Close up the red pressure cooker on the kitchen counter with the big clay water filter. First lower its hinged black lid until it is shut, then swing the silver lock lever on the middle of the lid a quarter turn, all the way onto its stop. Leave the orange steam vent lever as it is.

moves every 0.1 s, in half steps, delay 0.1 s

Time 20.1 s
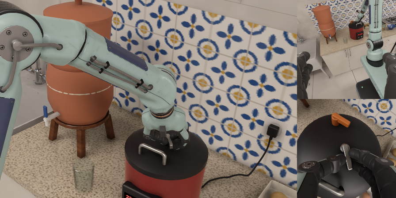C528 R523654476522586547597485481006t500488675i515513678m485519680e443552398 L307568363568548556561506421153t500592677i515409678m485409678e325554267

R479500504499536502500
R481500505499534502500
R481500505501534503500
R481500507502534501500
R481500507500534500500
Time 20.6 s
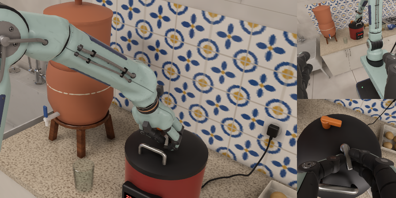C528 R521653477535585538587486452006t500488675i515513678m485519680e437551399 L307568363568548556561506421153t500592677i515409678m485409678e325554267

R481500507499534502500
R483500508499536502500
R485500510501534503500
R486500508501532503500
R488500509499528502500e506502509
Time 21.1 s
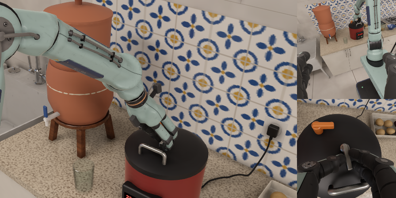C528 R519653478544585527570486430006t500488675i515513678m485519680e434552402 L307568363568548556561506421153t500592677i515409678m485409678e325554267

R489500507500526500500e511502505
R489500507502520501500e510502503
R489498507502516501500e507502504
Ri500484493m500473488
Rm500473489
